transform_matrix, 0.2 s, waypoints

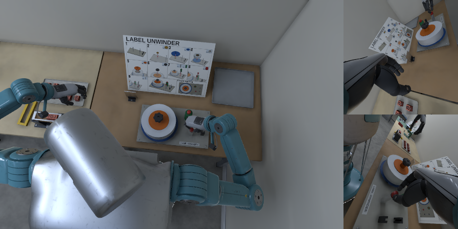R 298 -259 119, 0 0 -100, 39 92 0, 6, tips 17 33 124, 16 63 125, 6 45 63. L 356 257 203, 0 1 -100, -67 75 0, 43, tips 15 -18 124, 21 -76 126, 4 -75 126. Base. Camera 34 -185 1077, 32 3 -95, 10 -100 0
right matrix: -0.923 0.385 -0.001 0.298 0.385 0.923 -0.001 -0.259 0.000 -0.001 -1.000 0.119; gripper: 0.006; thumb: 0.017 0.033 0.124; index: 0.016 0.063 0.125; middle: 0.006 0.045 0.063
left matrix: -0.745 -0.667 0.005 0.356 -0.667 0.745 0.005 0.257 -0.007 0.001 -1.000 0.203; gripper: 0.043; thumb: 0.015 -0.018 0.124; index: 0.021 -0.076 0.126; middle: 0.004 -0.075 0.126
base: 0.000 0.000 0.000

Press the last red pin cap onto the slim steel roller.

right matrix: -0.923 0.385 0.000 0.298 0.385 0.923 -0.001 -0.259 0.000 -0.001 -1.000 0.141; gripper: 0.021; thumb: 0.016 0.020 0.124; index: 0.015 0.075 0.125; middle: 0.006 0.045 0.065
left matrix: -0.754 -0.657 0.003 0.356 -0.657 0.754 0.003 0.257 -0.004 0.001 -1.000 0.203; gripper: 0.042; index: 0.022 -0.074 0.126; middle: 0.004 -0.076 0.126
